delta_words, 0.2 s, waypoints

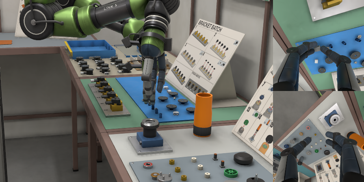R 46 319 1118, 0 100 0, 32 0 95, 38, tips 0 -28 145, 12 27 147, -12 27 147. L 53 455 1465, 0 100 0, 10 0 99, 11, tips 0 13 144, 12 -11 144, -12 -17 146. Base. Camera 1311, 0 28 96, 100 -2 0

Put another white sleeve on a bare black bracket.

R right 0 tipaway 0 open 1t500500500i500500500m500500500 L left 39 up 24 away 41 tipnear 1 cw 1 close 11t500496498i500500500m500506498 B500500500
